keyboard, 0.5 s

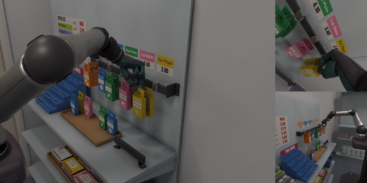R 1 349 907, 31 93 -22, 69 -6 72, 0, tips 15 39 124, 23 54 125, 6 52 126, -10 43 56, -22 42 51. Base. Camera 642, 0 37 93, 100 -1 0

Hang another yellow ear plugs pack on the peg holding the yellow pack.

> d6 f5 w6 z3 thumb 1 -13 3 index 1 7 2 middle 0 9 3
